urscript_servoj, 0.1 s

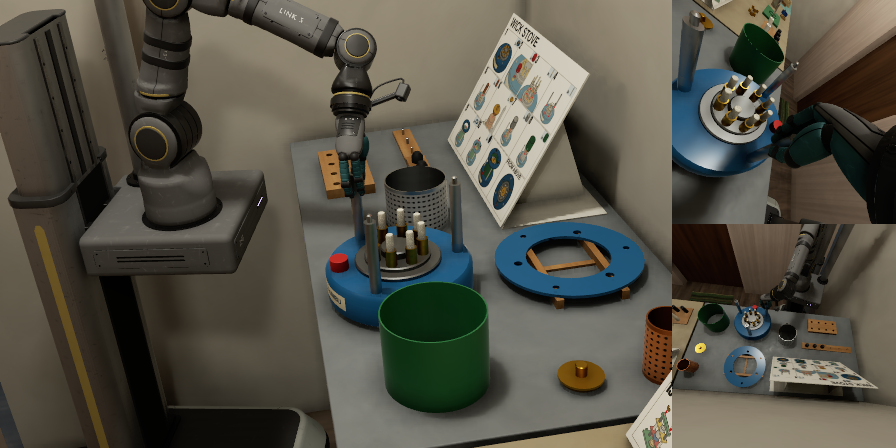R joints 11 8 6 112 -40 69 112, 413 -136 152, 1 1 -100, -15 -99 -1, 7, tips 15 30 104, 21 45 104, 6 53 105. Torso joints 487. Base. Camera 605 -1354 734, -17 87 -46, 99 13 -10
servoj([0.1889, 0.1316, 0.1067, 1.9486, -0.7015, 1.2054, 1.9545])
rq_move(233)
set_thumb([0.015, 0.030, 0.104])
set_index([0.021, 0.045, 0.104])
set_middle([0.006, 0.053, 0.105])
set_torso([0.487])
set_base([0.000, 0.000, 0.0000])

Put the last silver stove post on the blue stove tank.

servoj([0.1722, 0.3355, 0.0610, 1.6815, -0.5267, 1.5388, 2.3219])
rq_move(255)
set_thumb([0.014, 0.045, 0.098])
set_index([0.019, 0.039, 0.102])
set_middle([0.005, 0.041, 0.100])
set_base([0.000, 0.000, 0.0001])
